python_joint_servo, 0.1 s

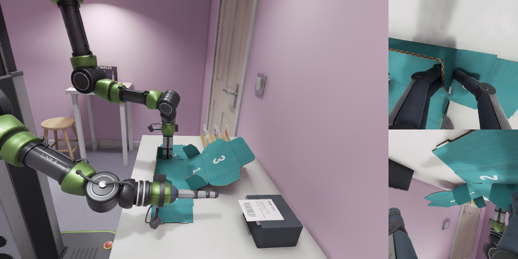R joints 18 -15 85 -67 27 -62, 511 -200 894, 64 62 -45, -76 56 -32, 126, tips 0 -102 128, 12 101 130, -12 101 130. L joints -19 3 85 -23 -96 -71, 455 97 842, 0 -28 -96, -1 96 -28, 0, tips 0 5 143, 12 -8 146, -12 -8 146. Torso joints 757. Base. Camera 455 -700 1304, 12 91 -39, 99 -10 7
right.servo_j([0.322, -0.266, 1.480, -1.164, 0.475, -1.088])
right.gripper.move(0.126)
right.move_thumb(0.000, -0.102, 0.128)
right.move_index(0.012, 0.101, 0.130)
right.move_middle(-0.012, 0.101, 0.130)
left.servo_j([-0.332, 0.047, 1.489, -0.394, -1.674, -1.245])
left.gripper.move(0.000)
left.move_thumb(0.000, 0.005, 0.143)
left.move_index(0.012, -0.008, 0.146)
left.move_middle(-0.012, -0.008, 0.146)
torso.move(0.757)
base.move(0.000, 0.000, 0.000)

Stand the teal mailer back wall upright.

right.servo_j([0.405, -0.159, 1.400, -1.586, 0.775, -0.728])
right.move_thumb(0.000, -0.103, 0.128)
right.move_index(0.012, 0.102, 0.128)
right.move_middle(-0.012, 0.102, 0.128)
left.servo_j([-0.332, 0.047, 1.480, -0.395, -1.663, -1.240])
left.move_thumb(0.000, -0.015, 0.133)
left.move_index(0.012, 0.018, 0.132)
left.move_middle(-0.012, 0.019, 0.130)
